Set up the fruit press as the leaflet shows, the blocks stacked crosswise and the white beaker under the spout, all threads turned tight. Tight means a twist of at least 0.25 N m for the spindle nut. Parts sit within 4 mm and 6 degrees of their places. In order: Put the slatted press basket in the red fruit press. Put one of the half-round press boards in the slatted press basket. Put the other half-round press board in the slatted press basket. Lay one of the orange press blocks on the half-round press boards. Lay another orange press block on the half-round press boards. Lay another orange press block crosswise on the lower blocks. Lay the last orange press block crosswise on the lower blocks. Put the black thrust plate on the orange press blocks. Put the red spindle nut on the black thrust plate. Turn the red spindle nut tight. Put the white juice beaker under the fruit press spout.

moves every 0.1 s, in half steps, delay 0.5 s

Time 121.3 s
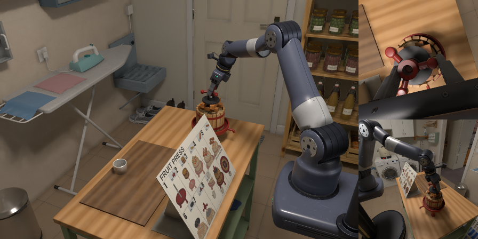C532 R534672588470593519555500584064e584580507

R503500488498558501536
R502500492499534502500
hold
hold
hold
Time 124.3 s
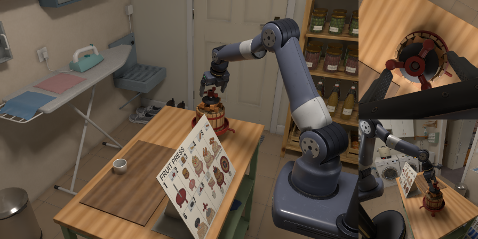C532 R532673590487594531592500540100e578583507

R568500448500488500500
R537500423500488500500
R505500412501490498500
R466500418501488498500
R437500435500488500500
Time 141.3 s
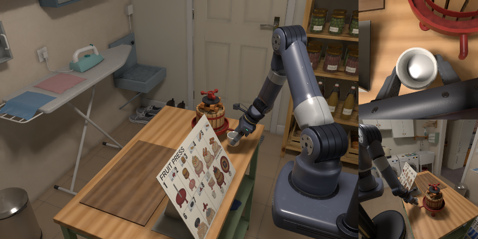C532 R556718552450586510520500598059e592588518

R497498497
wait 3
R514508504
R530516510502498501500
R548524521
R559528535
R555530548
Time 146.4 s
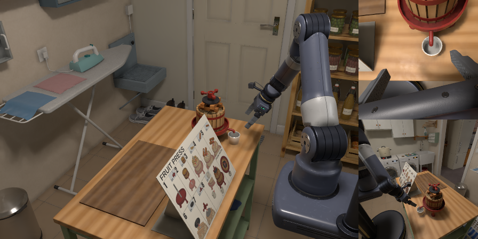C532 R572695558449586509518500598110e605575506

hold
hold
hold
hold
hold
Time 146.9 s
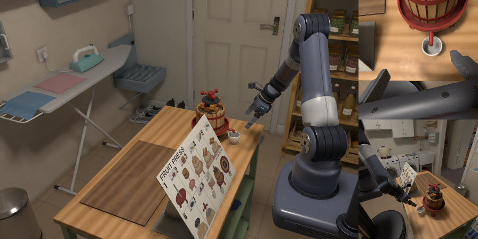C532 R572695558449586509518500598110e605575506

done
